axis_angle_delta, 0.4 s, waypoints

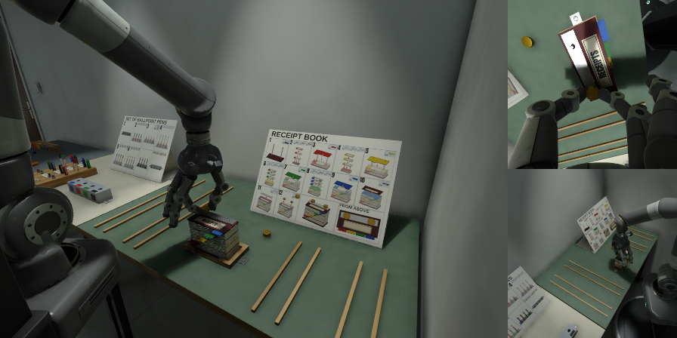R 311 -249 121, -1 2 -100, -61 80 2, 17, tips 0 -21 175, 30 95 176, 0 19 177, -30 94 177. Base. Camera -286 -435 449, 93 7 -35, 7 -100 -3

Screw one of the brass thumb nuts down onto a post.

position: 0.0 0.0 0.3; rotation: -0.03 -0.04 -1.00 0.4; gripper: 1.7; thumb: 0.0 -0.1 0.0; middle: 0.0 0.1 0.0; ring: 0.0 0.1 0.0
base: 0.0 0.0 0.0
